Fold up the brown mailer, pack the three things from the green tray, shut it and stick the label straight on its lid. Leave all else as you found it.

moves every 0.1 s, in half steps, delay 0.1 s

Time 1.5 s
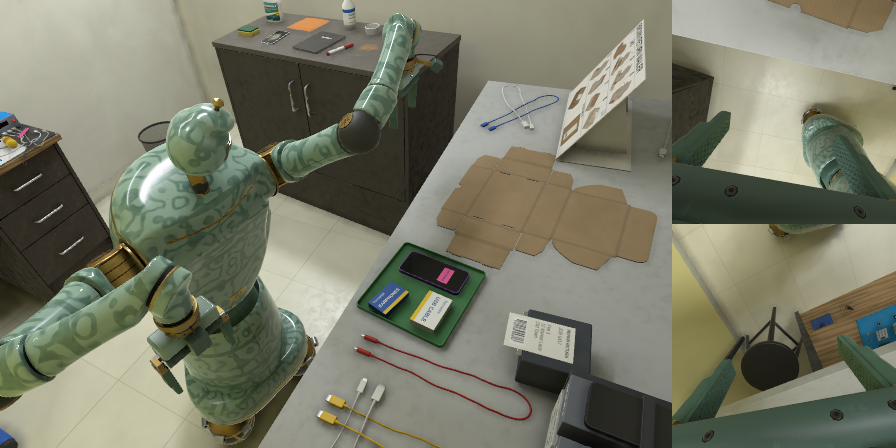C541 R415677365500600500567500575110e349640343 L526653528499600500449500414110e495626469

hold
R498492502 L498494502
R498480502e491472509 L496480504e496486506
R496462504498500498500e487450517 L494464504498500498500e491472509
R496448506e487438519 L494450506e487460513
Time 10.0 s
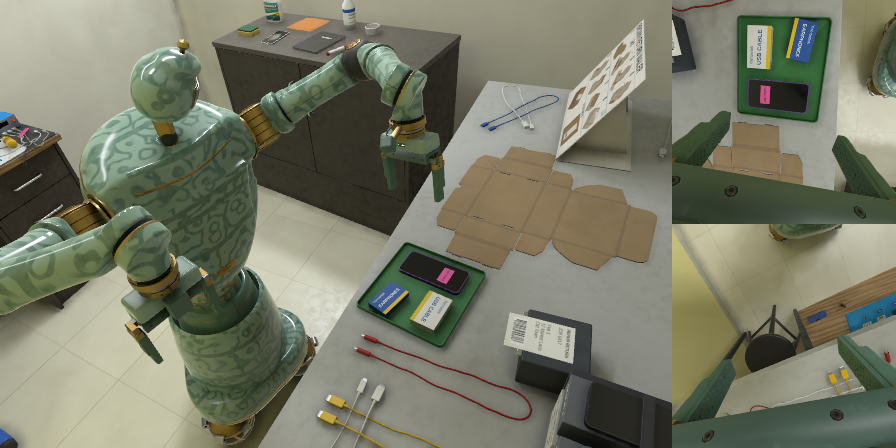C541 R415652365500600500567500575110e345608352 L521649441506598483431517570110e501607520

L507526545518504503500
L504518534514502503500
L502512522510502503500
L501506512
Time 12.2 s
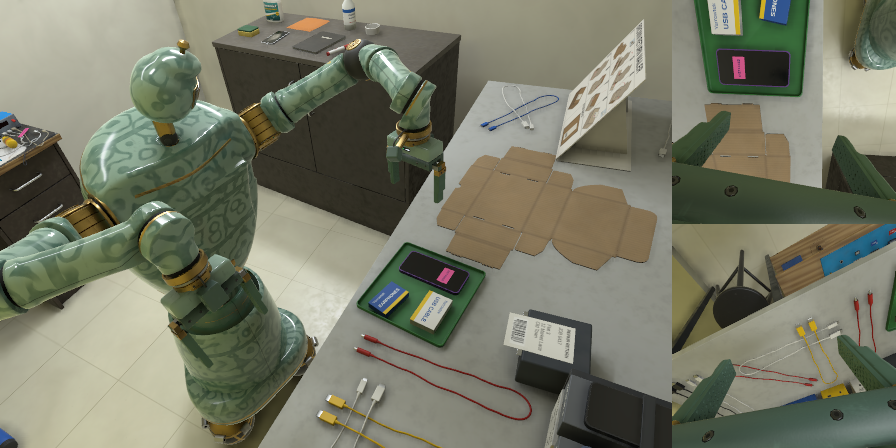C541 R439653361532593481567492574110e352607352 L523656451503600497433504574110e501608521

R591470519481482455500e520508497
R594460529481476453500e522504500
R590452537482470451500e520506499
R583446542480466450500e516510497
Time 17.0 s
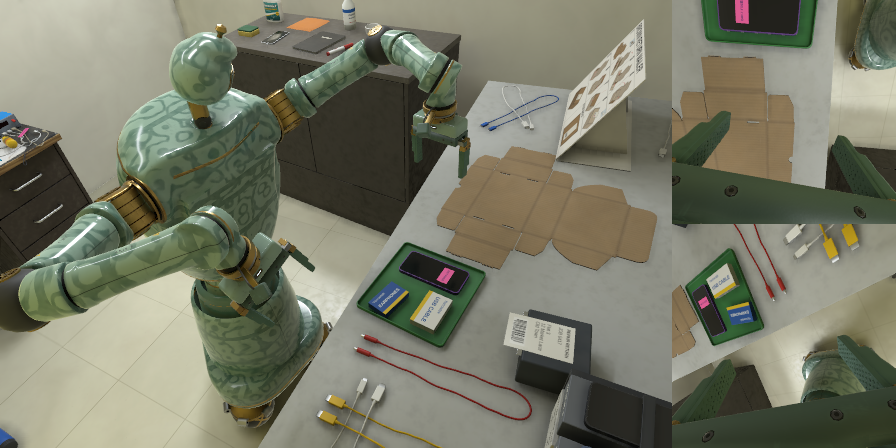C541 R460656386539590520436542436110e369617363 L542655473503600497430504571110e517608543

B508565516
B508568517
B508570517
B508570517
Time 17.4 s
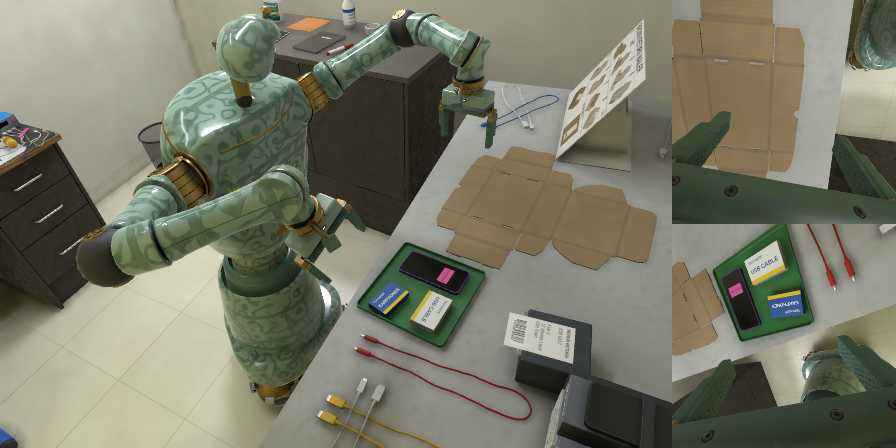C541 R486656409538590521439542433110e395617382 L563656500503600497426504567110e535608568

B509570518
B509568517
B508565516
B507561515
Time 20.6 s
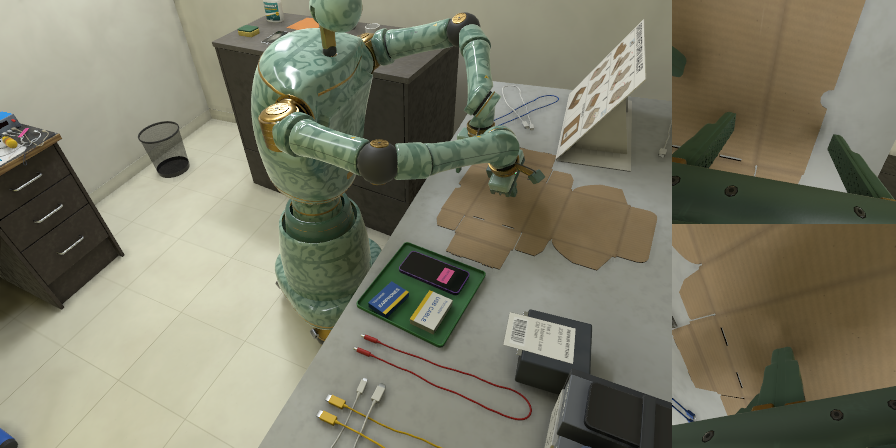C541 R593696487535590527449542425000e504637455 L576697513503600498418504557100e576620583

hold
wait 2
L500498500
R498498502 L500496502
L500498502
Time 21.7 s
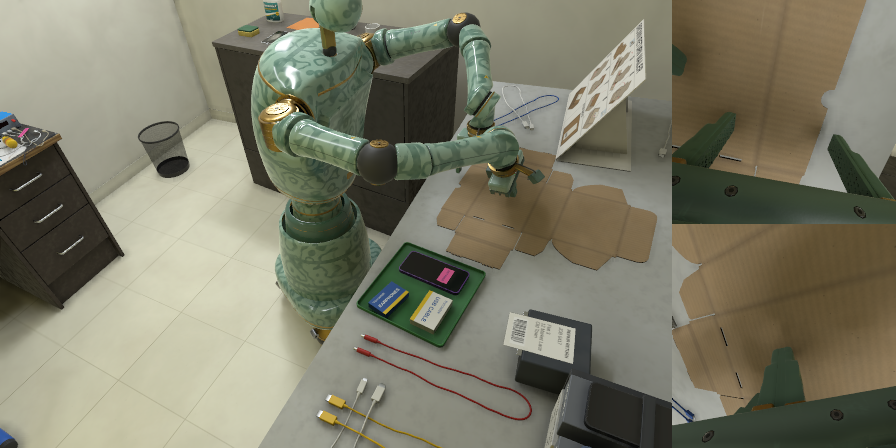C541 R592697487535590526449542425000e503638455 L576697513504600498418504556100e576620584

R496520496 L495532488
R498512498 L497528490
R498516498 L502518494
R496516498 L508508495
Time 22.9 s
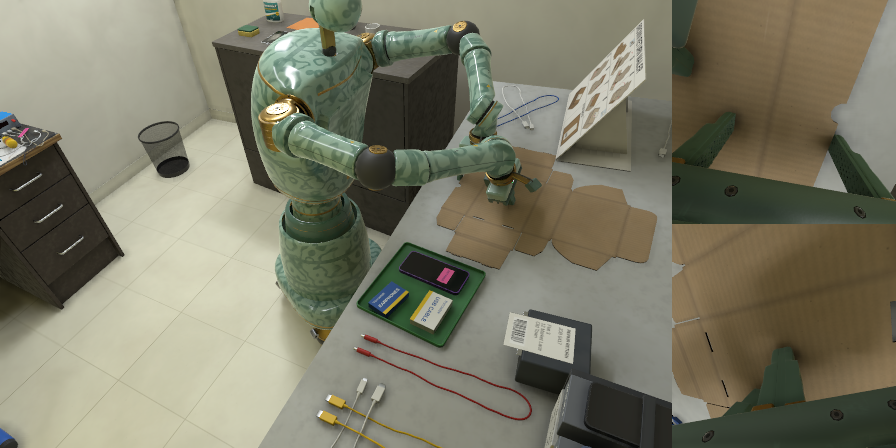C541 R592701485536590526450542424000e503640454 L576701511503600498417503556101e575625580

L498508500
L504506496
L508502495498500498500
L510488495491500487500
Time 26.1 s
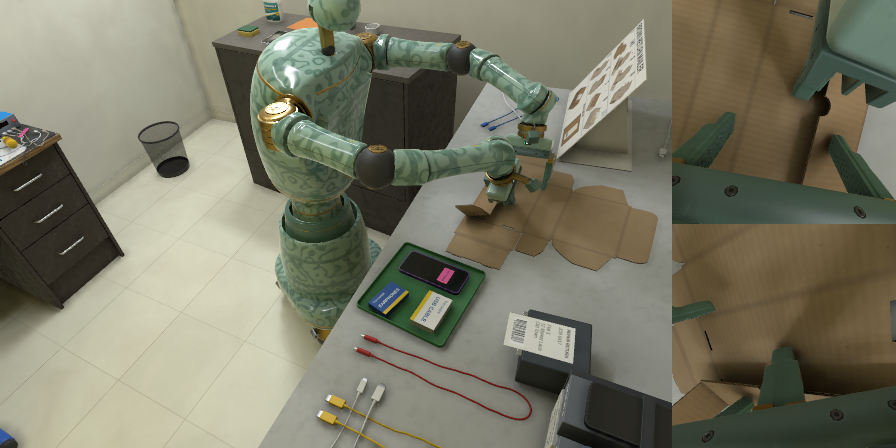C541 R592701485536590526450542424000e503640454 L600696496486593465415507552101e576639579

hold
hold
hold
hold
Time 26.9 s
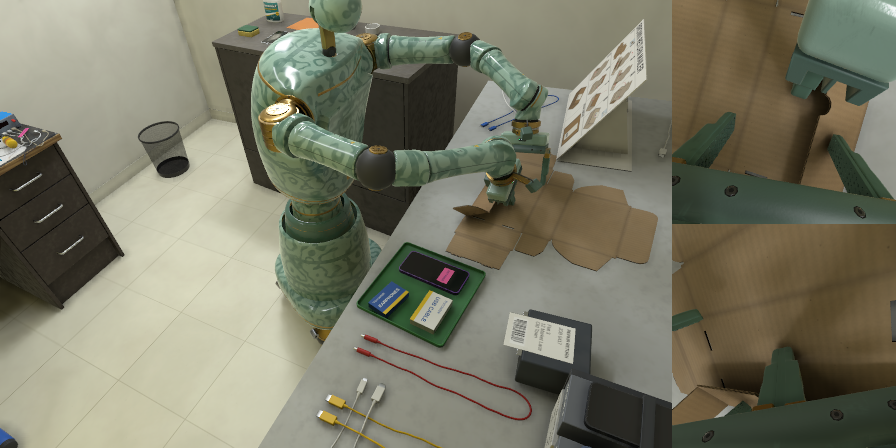C541 R592701485536590526450542424000e503640454 L599692497495593462415516550101e579633586

L455484535505498484500
L459500539507500488500
L468522552508500497500
L481540569508502505500
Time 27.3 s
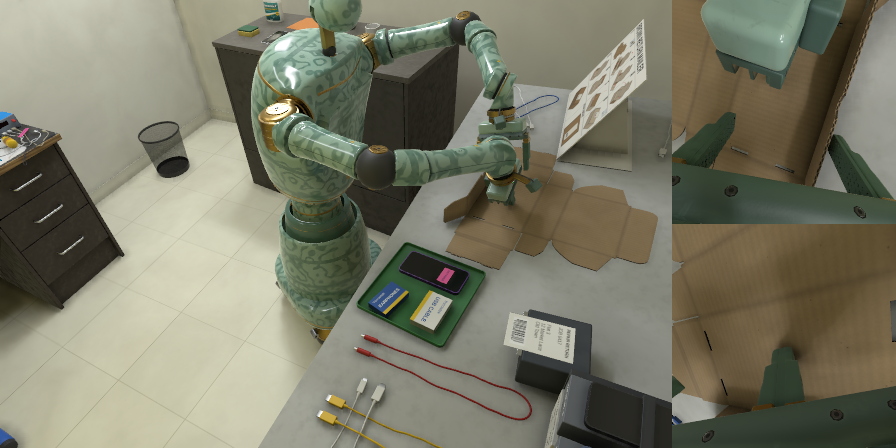C541 R592701485536590526450542424000e503640454 L589687505508593464416526548100e580623595

L506546583509504511500e514514561
L530544586509504515500
L555530572509504513500
L570518551507504511500
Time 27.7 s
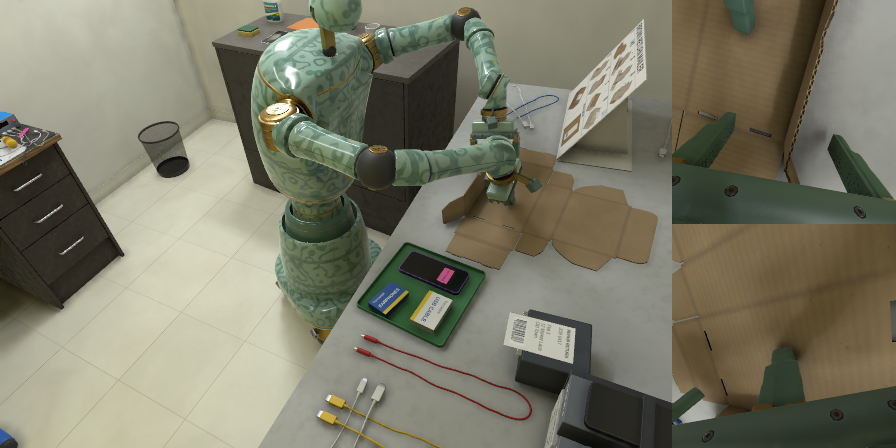C541 R592701485536590526450542424000e503640454 L590696521502595469416518551100e583625608

L579512518509504511500
L581510488509502513500
L567506463505502508500
L548502449
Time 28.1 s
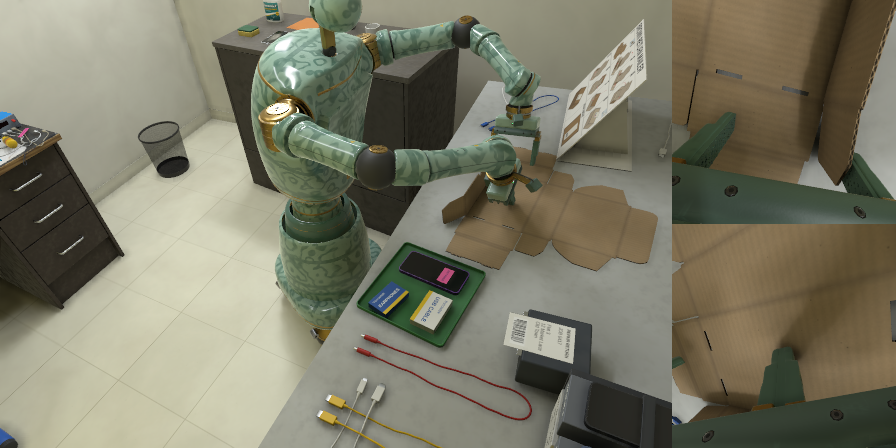C541 R592701485536590526450542424000e503640454 L606699527492597475416507554100e584632606

L526502440
L509502434
L487502433504500502500
L468504440506502506500
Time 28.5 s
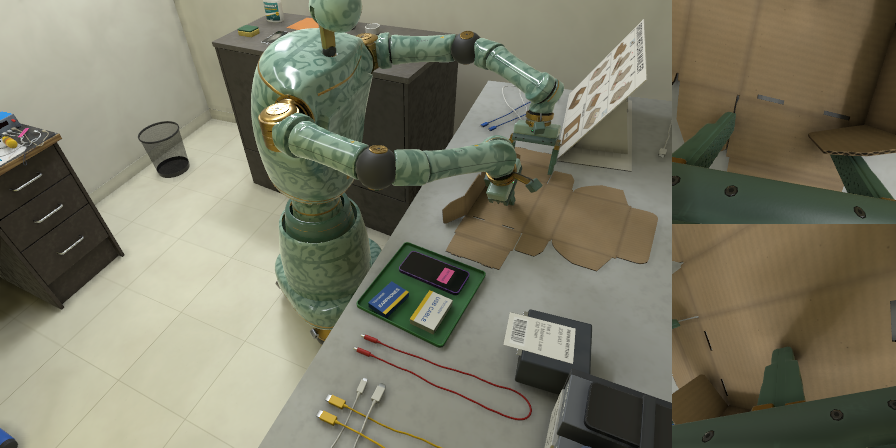C541 R592701485536590526450542424000e503640454 L613699515490597476417505555100e581637589

L455504455e483494459
L450502468
L455502481502500500500
L465502487502500502500
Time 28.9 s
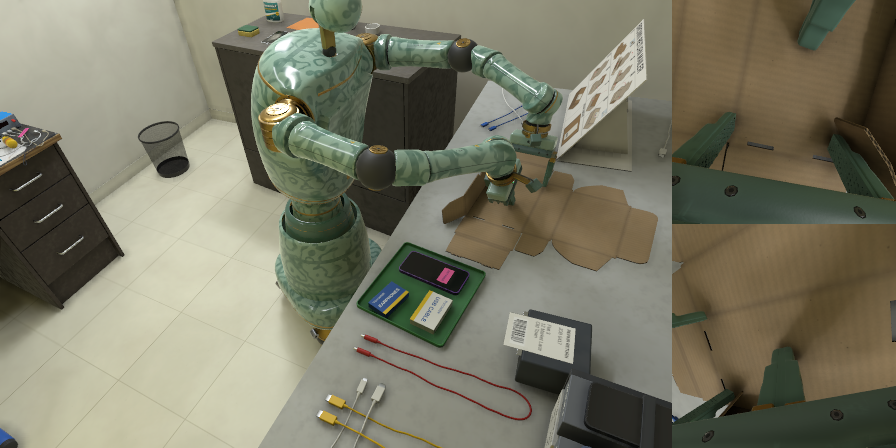C541 R592701485536590526450542424000e503640454 L604700505487597479417501556100e577636579

L478502492502500504500
R498514500 L494498498500500502500
R492514505 L509492491496498494500
R481514511 L519482485493492489460
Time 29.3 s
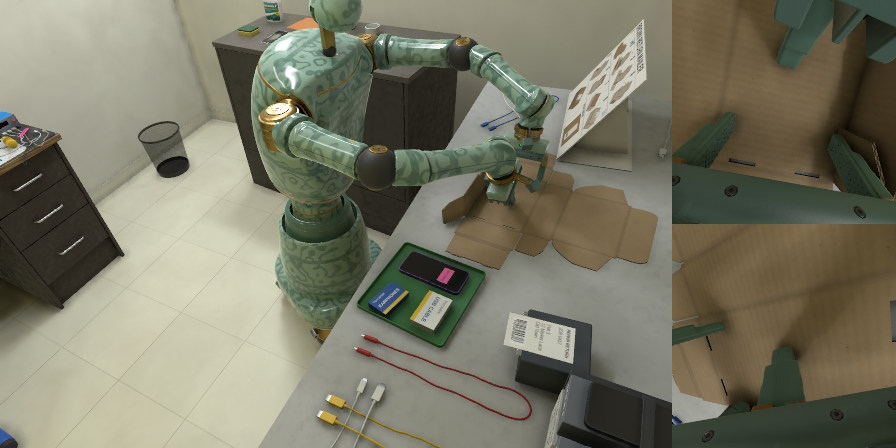C541 R592701485536590526450542424000e503640454 L599700504486597480417499556100e576636579

R468514520 L529476492496468494460
R462514525 L538474503502442502460
R458514531 L539478521504420506500
R458514529 L533484537504410506500e508458531
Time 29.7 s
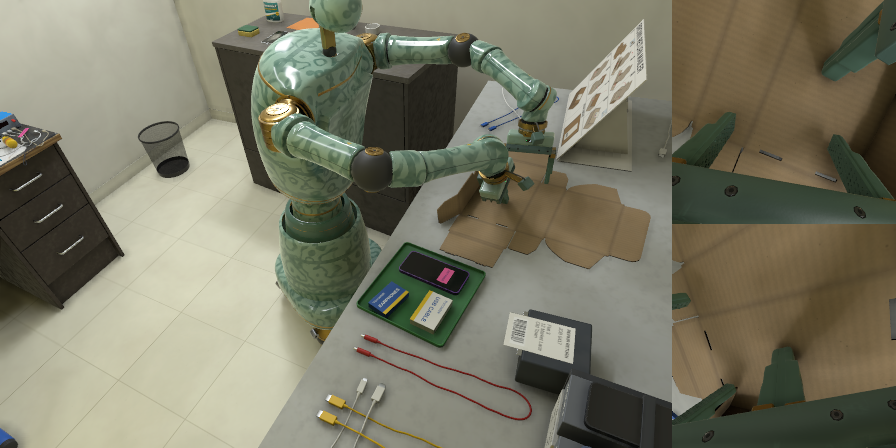C541 R587701488536590525450542424000e500639451 L605695502495597476406503535100e576633579

R462514527 L533490546499406508462
R466514524 L537494549497402508500e513474543
R477514516e498496498 L541504549495404508500e511482539
R485514511 L541514549493406508500e511494539
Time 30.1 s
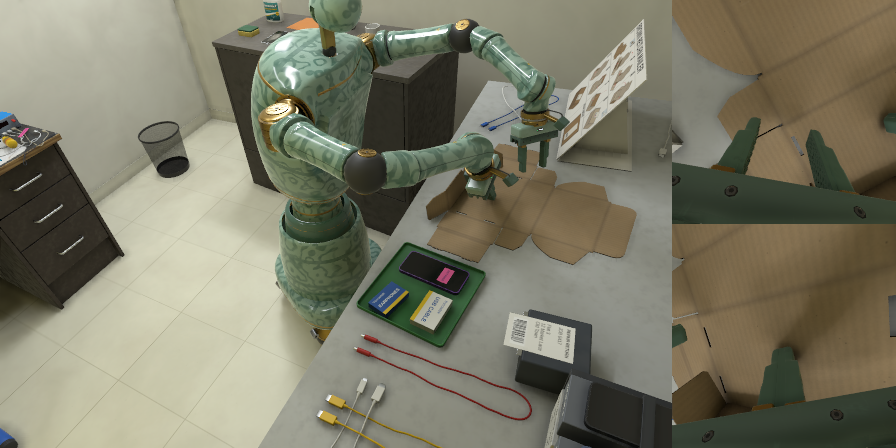C541 R580701492537589525450542424000e496638448 L613693511506597477406498466051e579625587

L535514543492422505500
R496514506 L526512532494442504500
L515506517496468502500
hold
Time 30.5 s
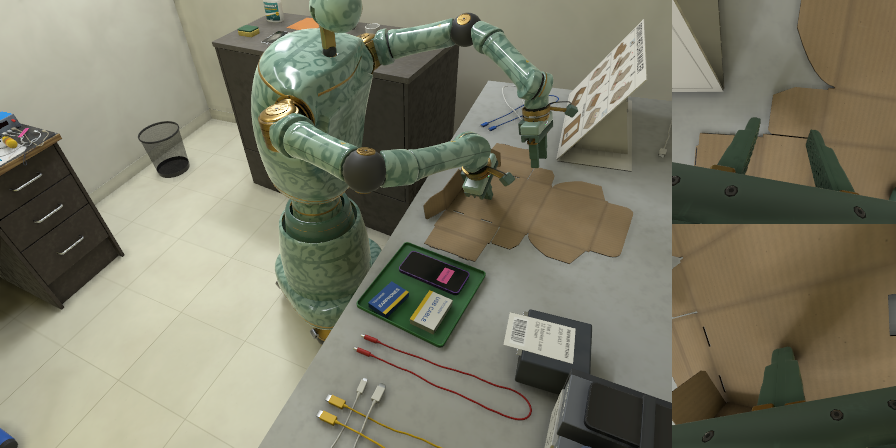C541 R579701493536590525450542424000e496637448 L620695520515596479441492420051e580624594

hold
hold
L509498493500504500500
L517502485500506500500
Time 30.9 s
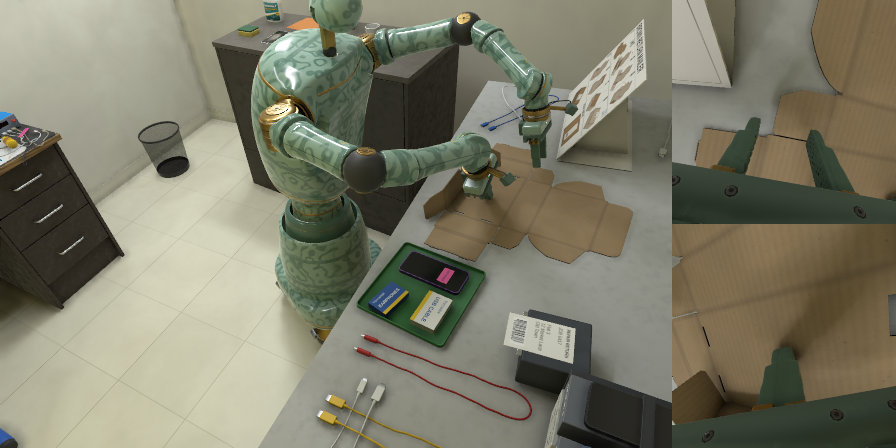C541 R579701493536590525450542424000e496637448 L621696520516596479444491418051e580623594

L509520483500506500500
L495534482
R498514504 L493530487500500498500
L494518494
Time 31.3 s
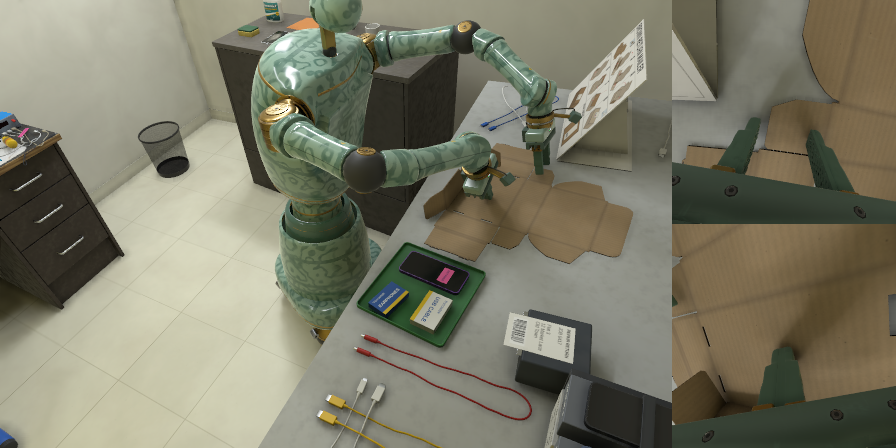C541 R579701493536590526450542424000e496637448 L622701517515596478441491419051e580628590

L494508494
L493506491
L491504489
hold
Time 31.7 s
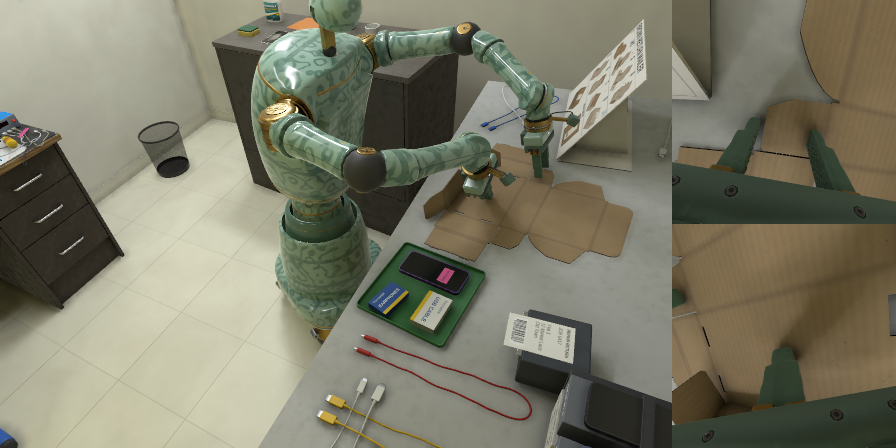C541 R579701493536590525450542424000e496637448 L622701516517596479442493419052e580629589

L494500494
L496494494496500504500
L496480494491500507500
L494466494485500509500
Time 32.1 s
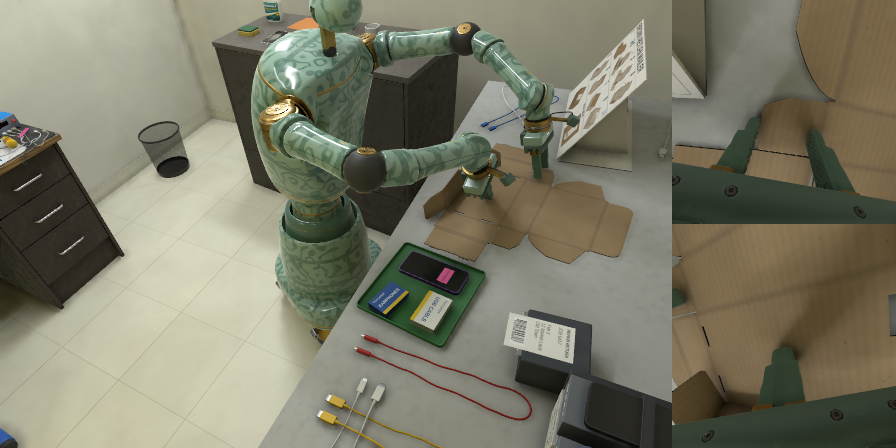C541 R579701493536590526450542424000e496637448 L621701515516596478442491419052e580629589

L491456487481500513500
L485450481479500517500e505490520
L476450470479502517500e501488512
L469456460481502513500
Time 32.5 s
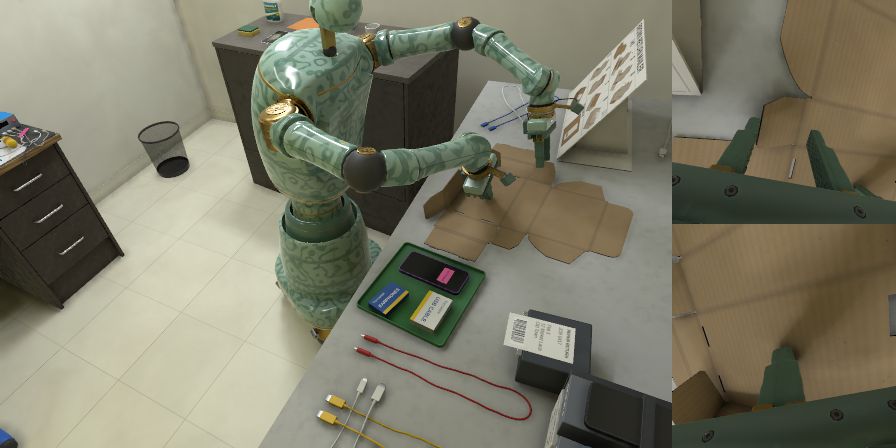C541 R579701493536590525450542424000e496637448 L620691513507594466444475421052e581627593

L462470449487500509500
L456486441493500508500
L452506436
L456528443
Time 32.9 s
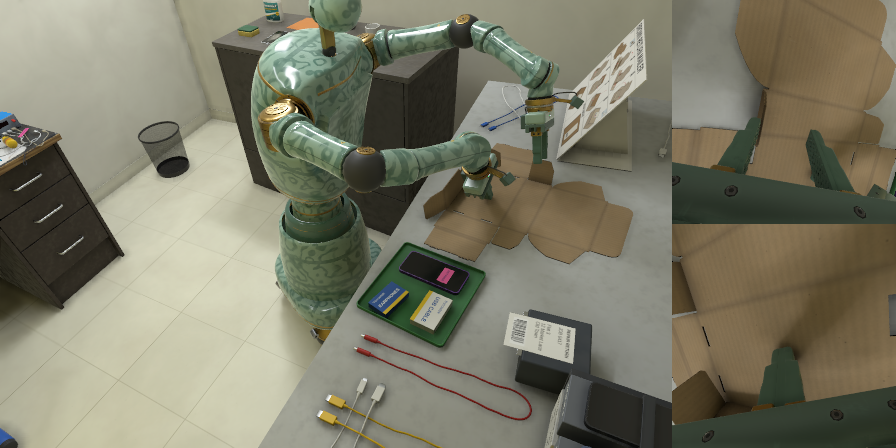C541 R579701493536590525450542424000e496637448 L612683503503591459445467423050e579624591

L465550455
L477552464
L482548475e492520477
L485546483498500500500
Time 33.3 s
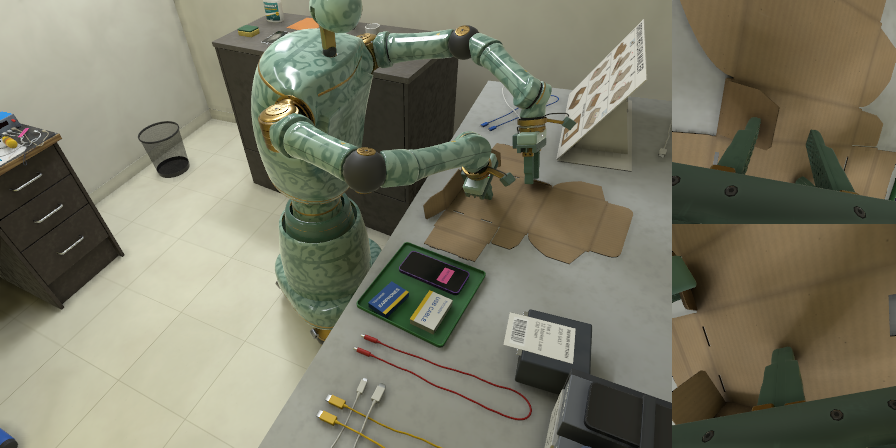C541 R579701493536590526450542424000e496637448 L605692493501591459445467424051e577629582

L493528491
L494510500
L481492515
R496510502 L464484527
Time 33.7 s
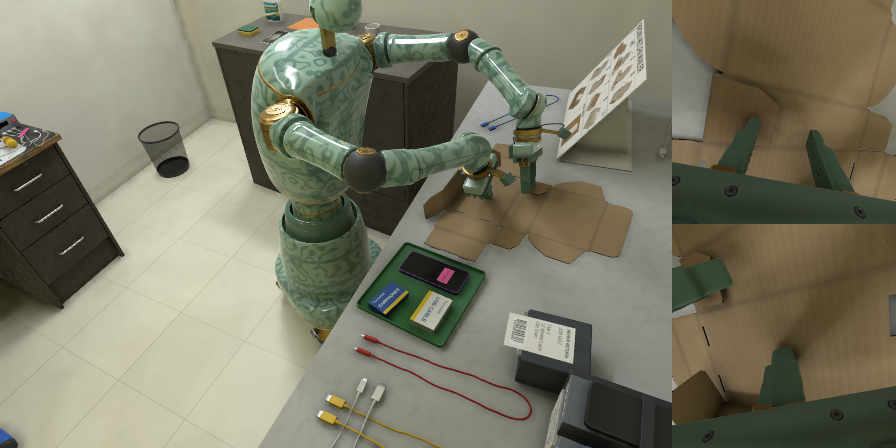C541 R579701493536590526450542424000e496637448 L604697492502591458445466424051e576631580

R490490493498500504500 L460488525502502504500
R481464481494500506500 L461500515506502506460
R470432466491500507500 L459504509508502507460
R454416465491500509500 L459504509508504507467
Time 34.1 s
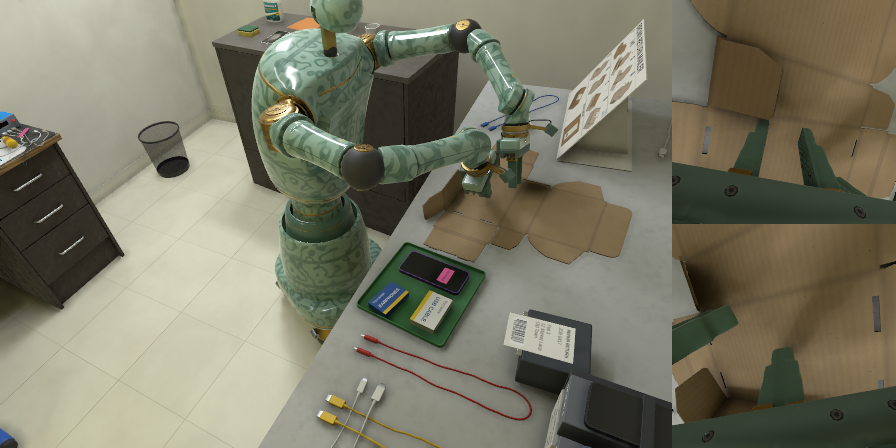C541 R577696490534591523449538423000e495634447 L595696497499592460445467423018e578625586

R432422475491500509500 L459506511508504507500
R411440486491500509500 L461508511508504505500
R400454493489500509500 L467504508506502504500e494486494
R396464502489500509500 L476504504504502504500e494488496
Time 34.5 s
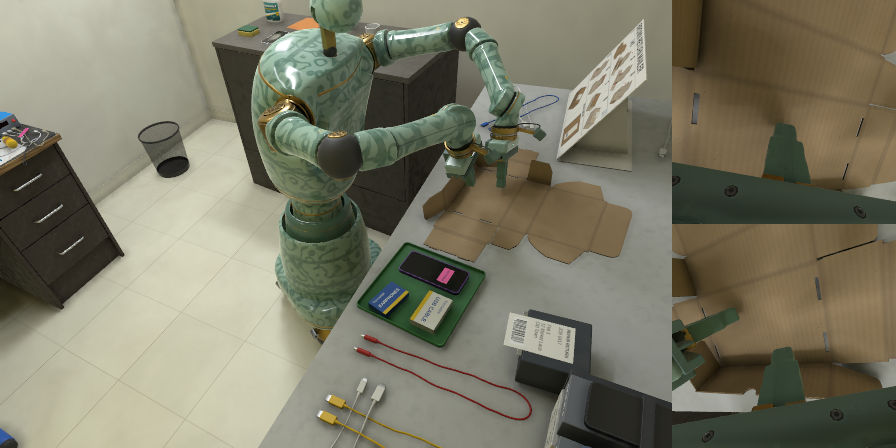C541 R561681485528594517446530421000e484622442 L587697499495594466444469423000e578624586

R394484518491500509500 L488512505e500504498
R398510531491500511500 L496518502502500500500
R422544526489500511500 L500520500
R449572516489500511500 L500518502
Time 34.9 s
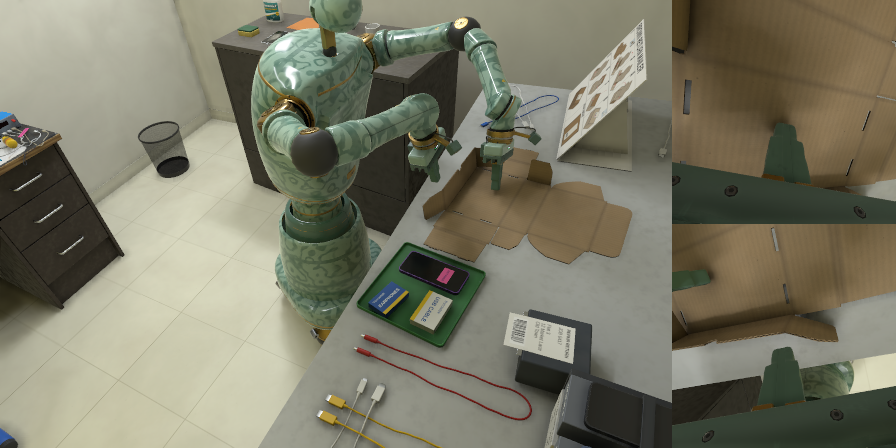C541 R540680489523597510445521420000e472617439 L584700499493594467444469423000e577623585

R477584508491500509500e530524504 L502516502
R496580498495500508500e530528504 L502518502
R504558474504500500500e493528489 L502518502
R510534451511500493500e458528477
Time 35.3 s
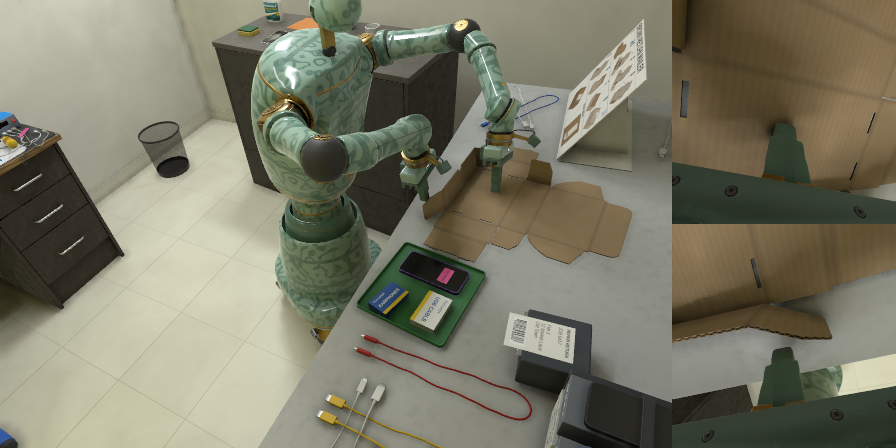C541 R536697490517598505444514419000e477621439 L585701499493594466445469423000e577625584

R525514434e463524481
R545504431e490516493
R558500448504500502500e518504505
R564500471506500506500e541500515
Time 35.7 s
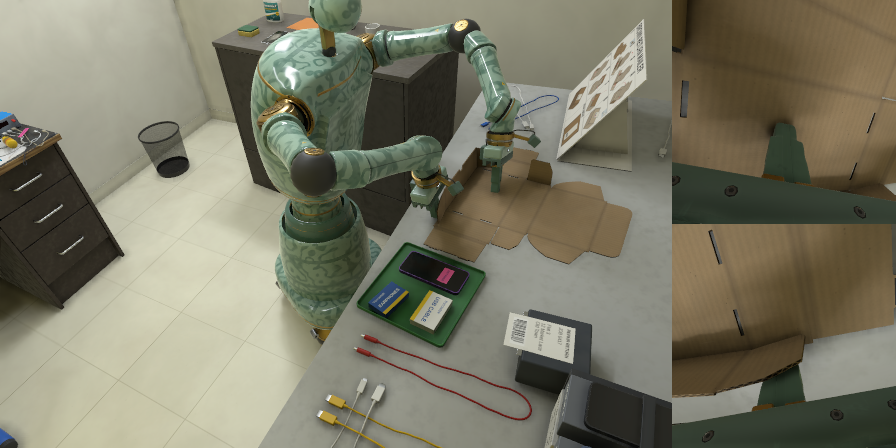C541 R542700476520598510444519419000e471626436 L585701499493594466445469423000e577625585

R567500495505498510500e560502524
R565500517507496513500
R555500538509496513500
R544500551509498511500
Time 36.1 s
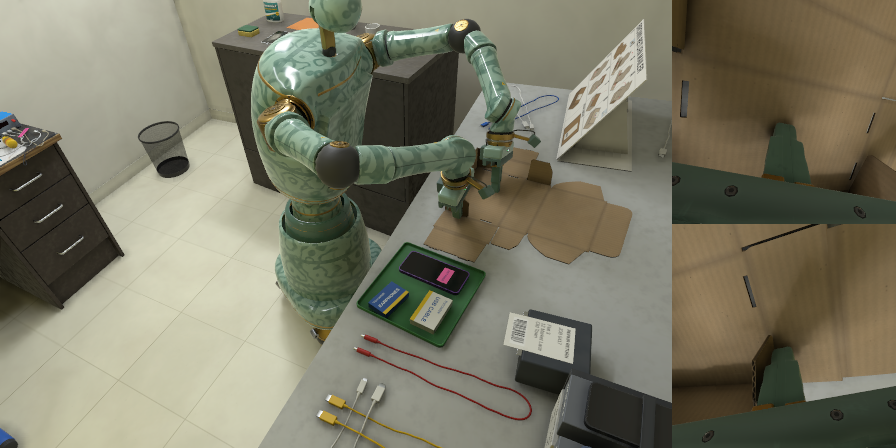C541 R556700476511598516444519419000e483627441 L585701499493594467445469423000e577625585

R526500558507498509500
R510500557506498506500
R503500548
R499502536
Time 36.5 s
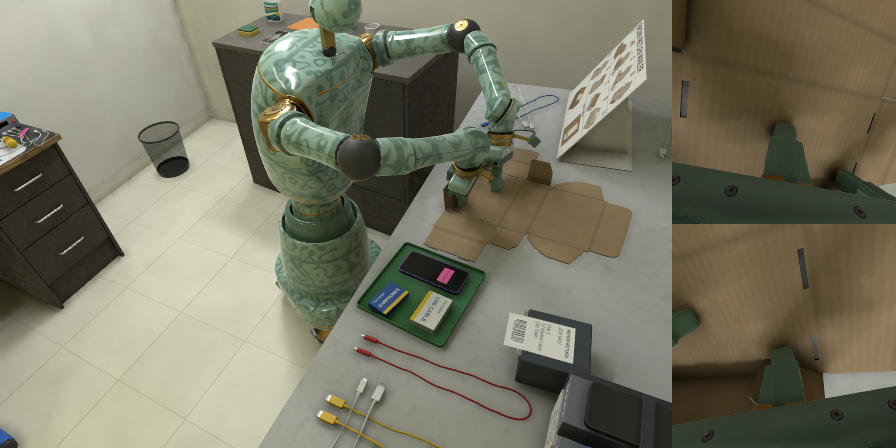C541 R560700488504598520444519419000e494628447 L585701499493594467445469423000e577625585

R499502520
R504500504
R521492487495502492500
R542486473489504485540
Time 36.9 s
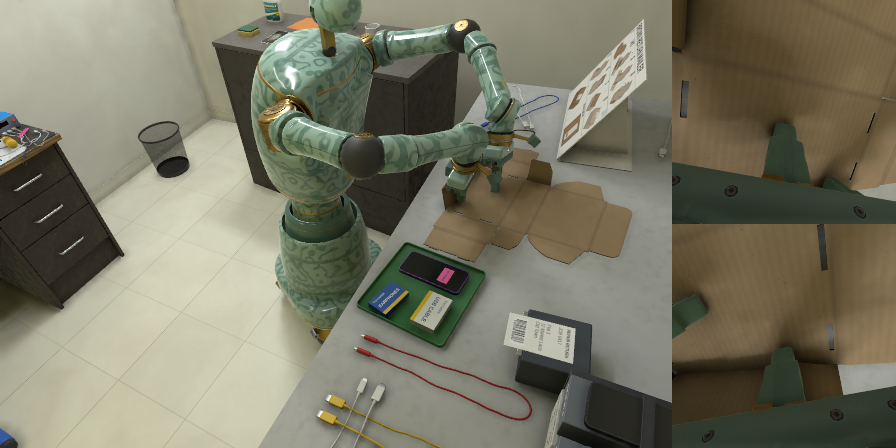C541 R561700492505598520444520419000e496628449 L585701499493594467445468423000e577625585

R560480450485504485540
R571474427483504487538 L502514502
R561474408481504489500 L502498502
R542478395481502489500 L498482500500502502500
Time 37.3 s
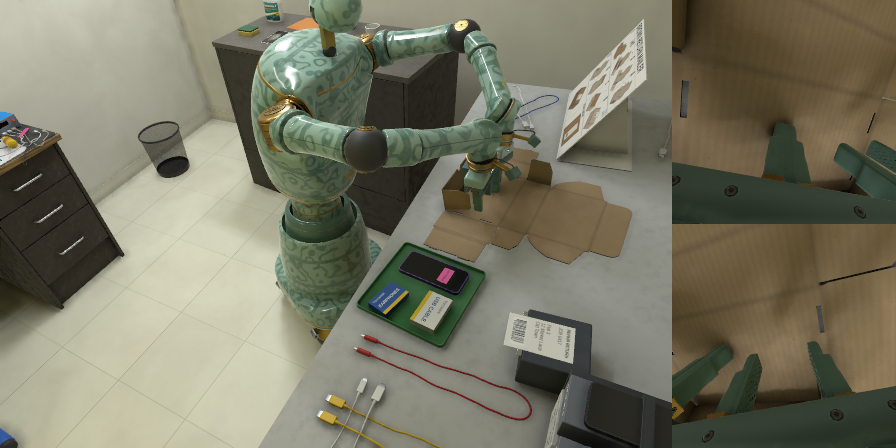C541 R574695479516598508444516419050e498626451 L585701499493594467445469423000e577625585

R520486389481502489500 L479476484487502515500
R504496390481504489500 L458480469476504528500
R491508407483504491500 L451496462471506536500
R485516433488502493500 L457508463471506536500
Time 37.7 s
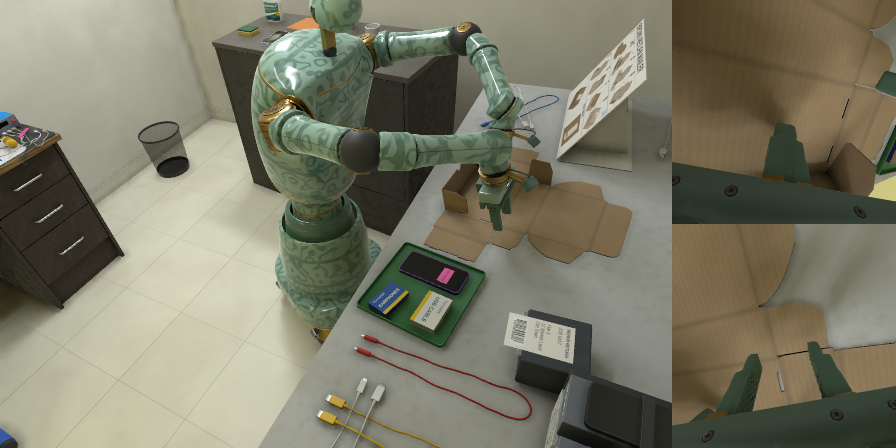C541 R577693456524597495443509419050e495625449 L579697495479588457448453429000e579628587

R488512465494500496500 L474514478480504523500
L490518495
L500518504
L502520504
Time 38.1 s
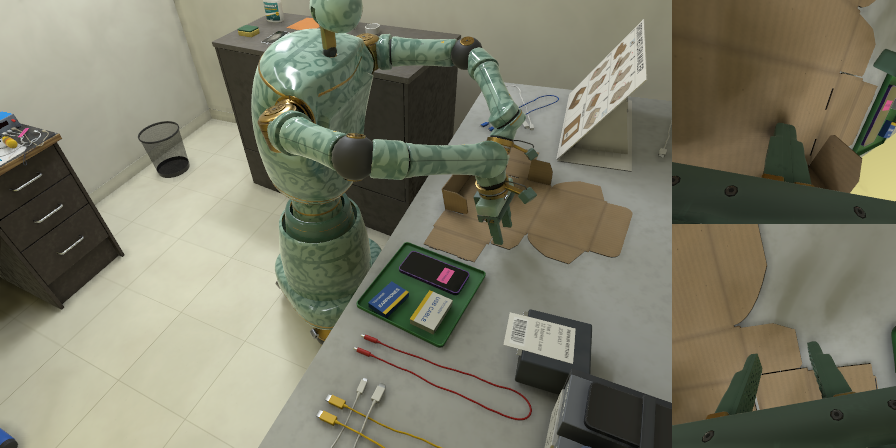C541 R575695449526596491443508418050e491626446 L574700491467579448454438436000e581639589

L502520504
hold
hold
R500500500
R500504500
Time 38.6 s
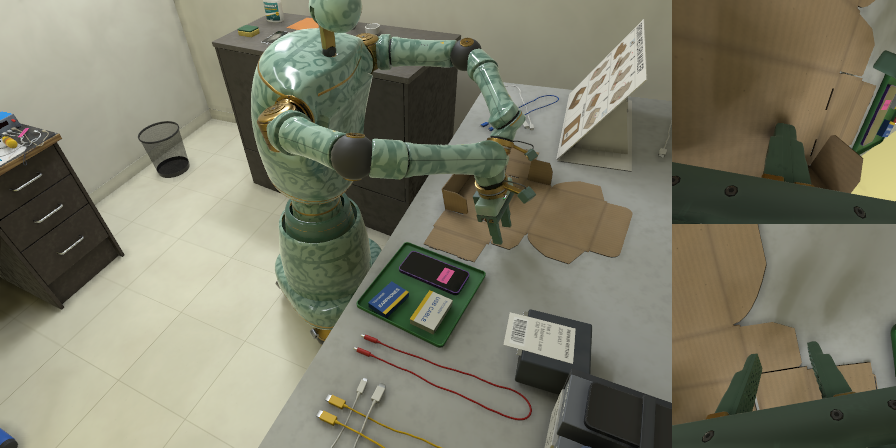C541 R575695450526596491443508418050e491626446 L574701491466578447454437437000e581641589

R504524502
R506544506 L502520504
R505540508
R506522506
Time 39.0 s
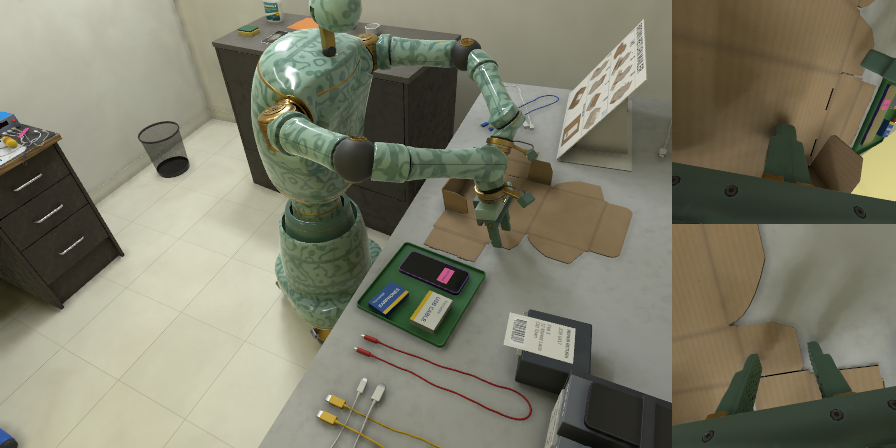C541 R575700450526596491443508418050e492629446 L574701491466578447455437437000e581641589

R507514509502500500500
R509514511
R509514513
R509512513
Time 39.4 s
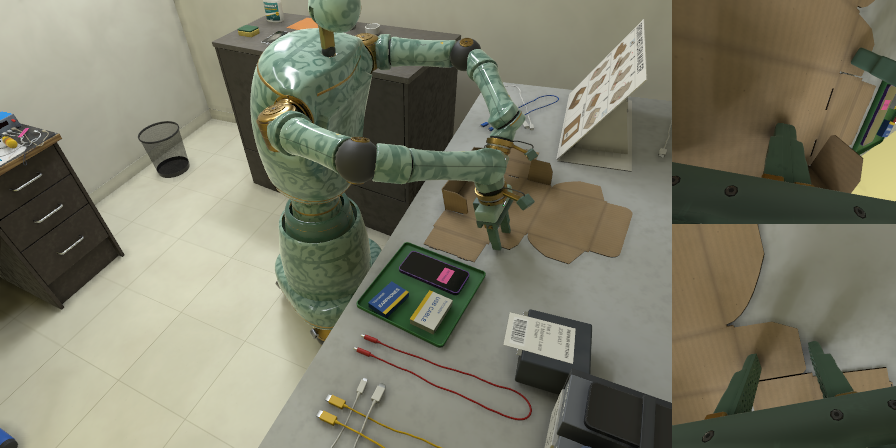C541 R576701451525596490442506419052e494629447 L574701491467578447454437437000e581641589

R509508515
R509502513
R509488511511500493500
R507472509517500489500
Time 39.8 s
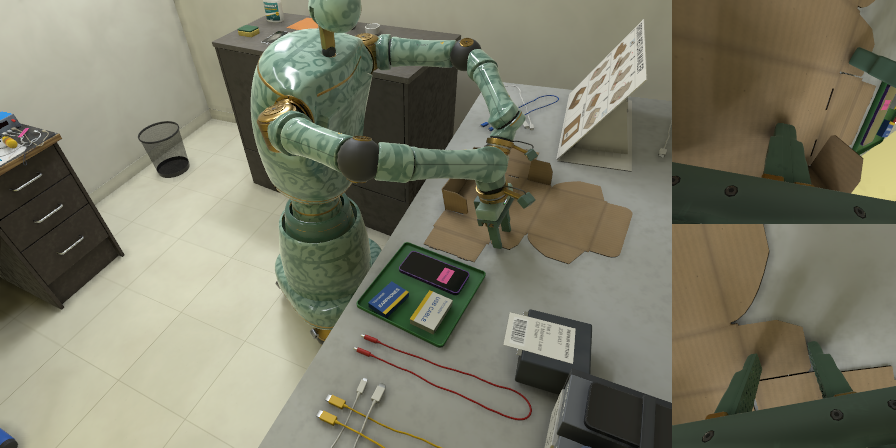C541 R577701452525596490442506418051e494629448 L574701491466578447455437437000e581641589

R509456515523498486500
R515448521523498484500
R522450532521500483500
R529458542519500487500e500492502
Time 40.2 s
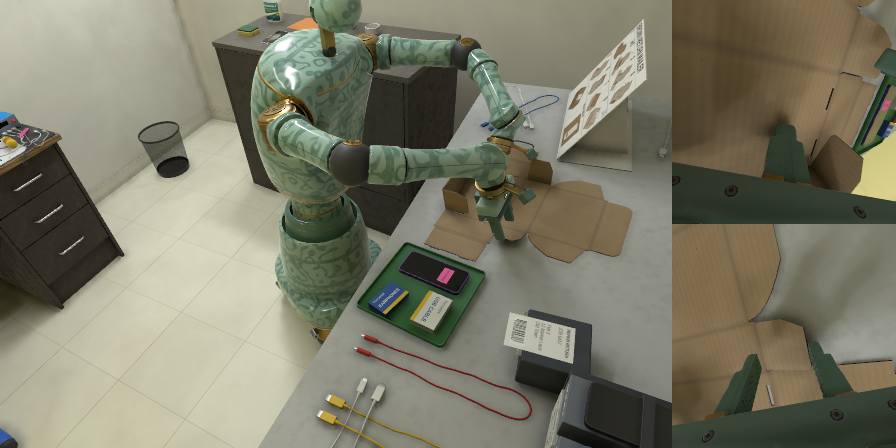C541 R578693454533594502444521420051e489629444 L575701491467578447455437437000e581641590

R535468547513500493500
R538478553508500495500
R540498555
R538516551
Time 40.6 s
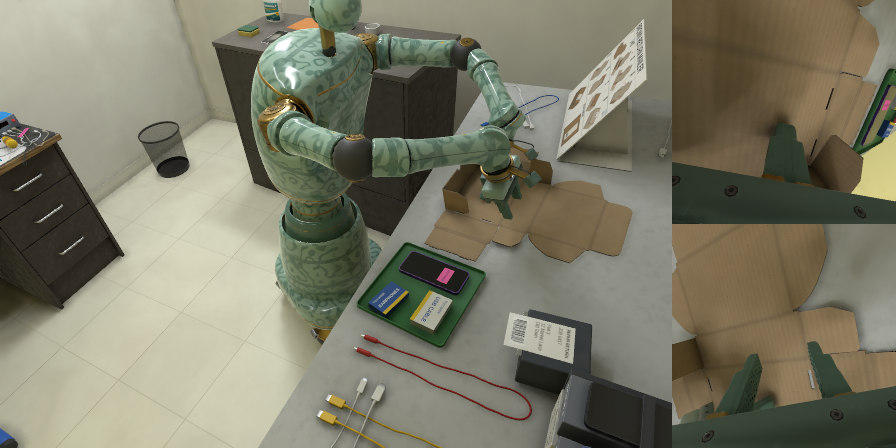C541 R585686464539591511446533423050e493627447 L575701491467578447455437437000e581641589

R531534542
R524544532
R516550523500500500500
R513548517
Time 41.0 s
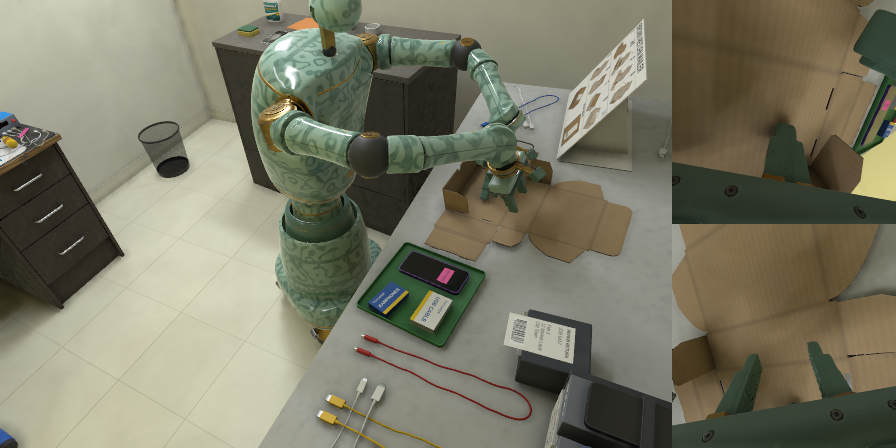C541 R592692474540591512446534423050e500631452 L575701491467578447455437437000e581641589

R507532509
R502508498
R489486481498500500500
R479472464498502504526
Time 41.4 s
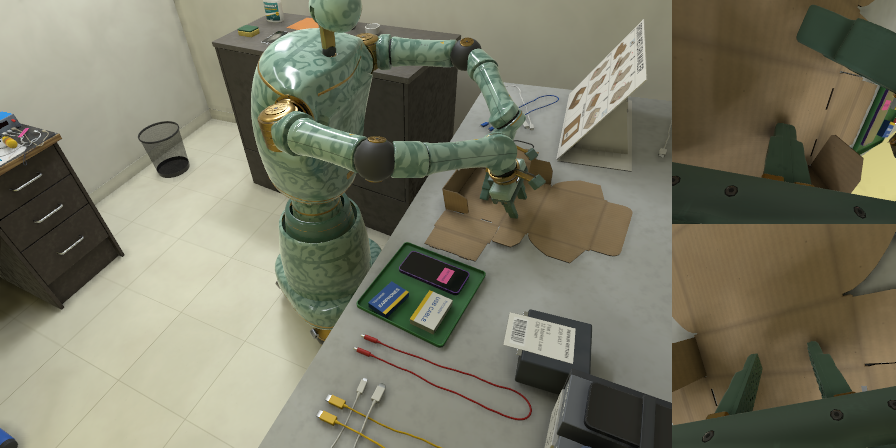C541 R593698476540591511446533423050e502635454 L575701491467578447455437437000e581641589

R471476452497510510500
R470492450501522518540
R471514458509548521524
R476528468513574521500
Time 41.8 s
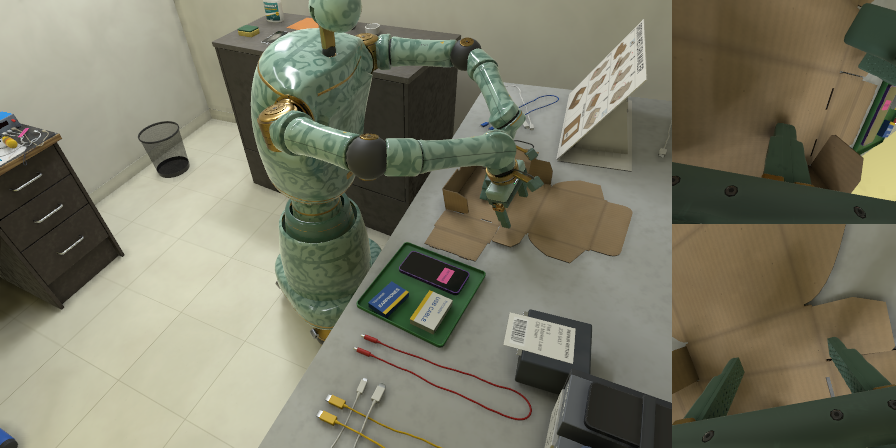C541 R587694467534594507437529428095e499631451 L575701491467578447455437437000e581641589

R484522475514588523500
R491508479514594523500
R495502482512598523500
R497502488509598521500
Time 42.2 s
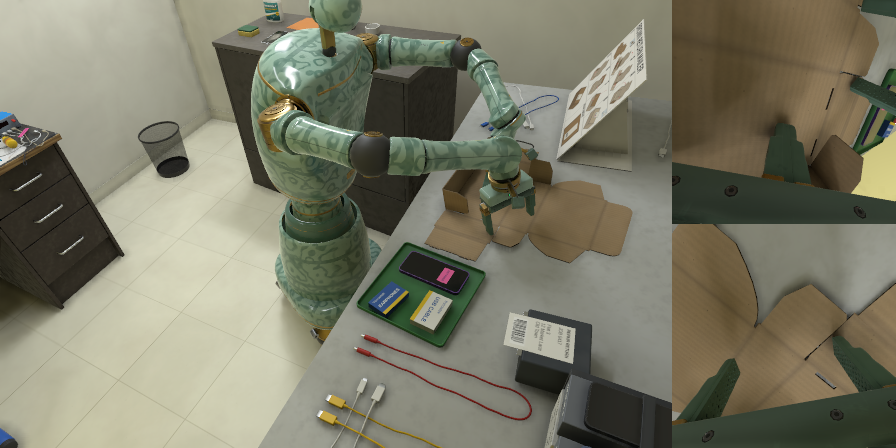C541 R583698461521598500404521482100e501631453 L575701491467578447455437437000e581641589

R498508494505596518500
R498512498503586514500
R500510498501554508500
R500504498
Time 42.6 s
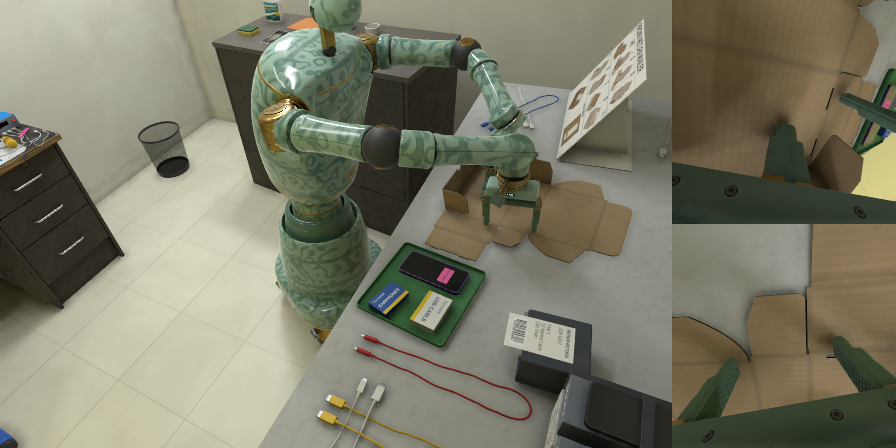C541 R583699459507600496414508551100e508632461 L575701491467578447455437437000e581641589

hold
hold
hold
hold
R502502498
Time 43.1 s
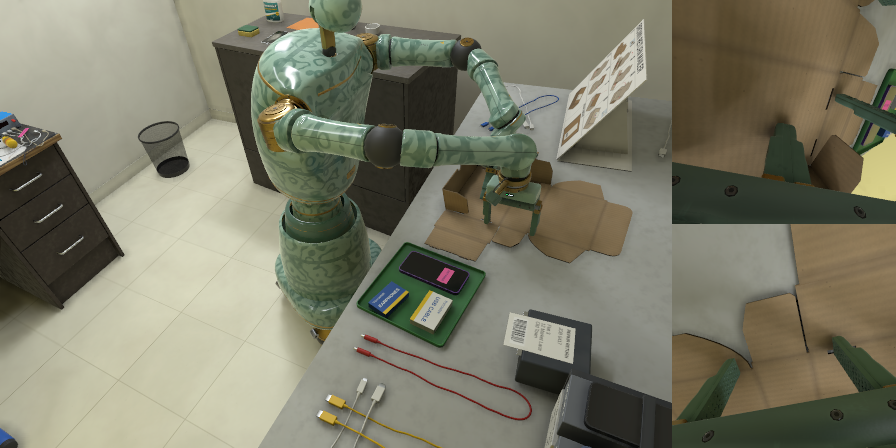C541 R582699459505600495418507557100e509632461 L575701491467578447455437437000e581641589

R502504498
hold
hold
hold
R496498506502498504500
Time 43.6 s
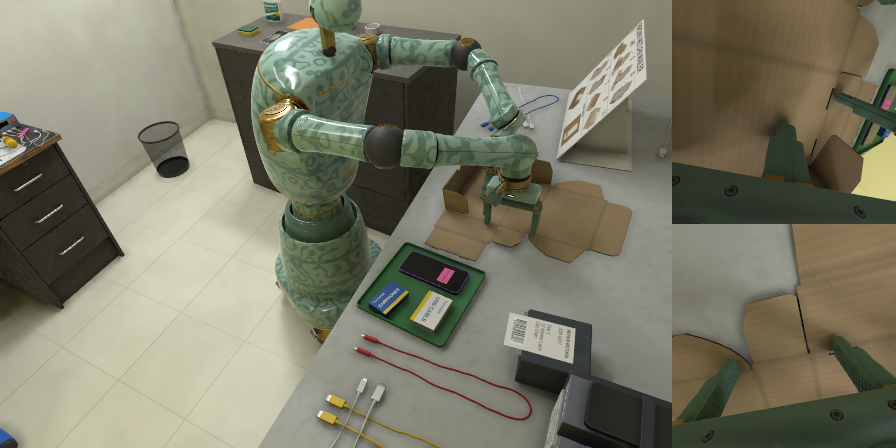C541 R583699459506600495418507557100e509632461 L575701491467578447455437437000e581641589

R489492511506496506500
R487488511506498504500
R489486509504500504500
R489480507504500504500
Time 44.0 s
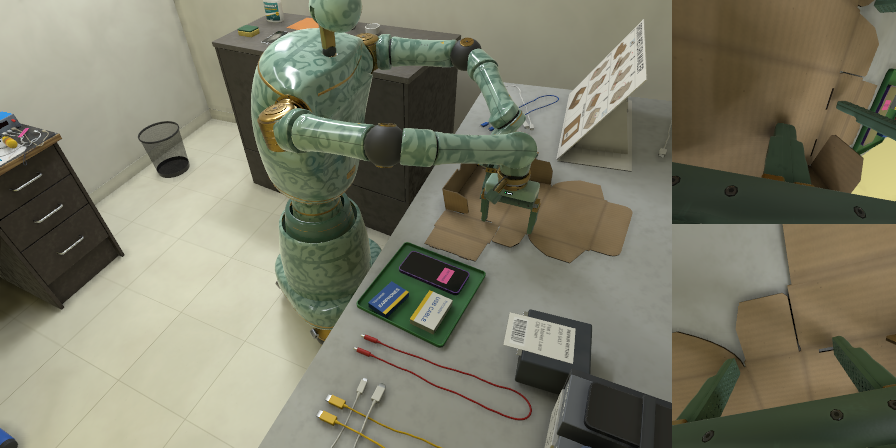C541 R581698461503600498417503556100e508631461 L575701491467578447455437437000e581641589

R487474509502500504500
R483472509
R483474511502500502500
R479476515504500504500
